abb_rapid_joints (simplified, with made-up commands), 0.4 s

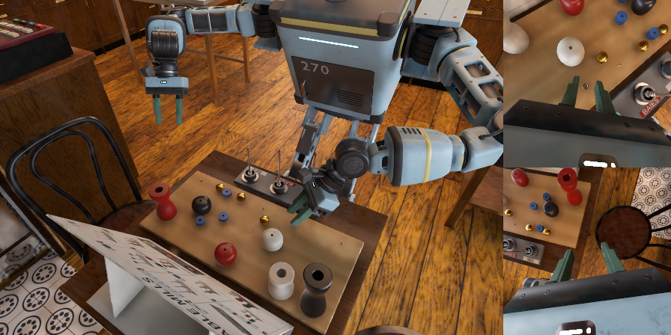R joints 103 76 -71 121 80 -68 20, 503 -334 946, 43 21 -88, 43 -90 0, 51. L joints 102 43 -92 108 -119 48 -157, 542 99 817, 37 -44 -82, -77 -64 0, 29. Torso joints 388. Base. Camera 1007 301 1430, -61 -43 -66, -54 84 -5
T_ROB_R: MoveAbsJ [102.7,76.3,-70.8,121.0,79.8,-68.2,19.9], v10, fine, tool0;
T_ROB_R: g_MoveTo 51.2;
T_ROB_L: MoveAbsJ [101.6,43.0,-92.1,108.3,-118.8,48.0,-157.3], v10, fine, tool0;
T_ROB_L: g_MoveTo 29.3;
Set_torso [388.3];
Set_base [0.0,0.0,0.0];

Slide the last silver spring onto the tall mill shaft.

T_ROB_L: MoveAbsJ [100.6,42.7,-92.4,107.7,-119.8,47.3,-157.2], v10, fine, tool0;
Set_base [0.2,0.1,0.0];
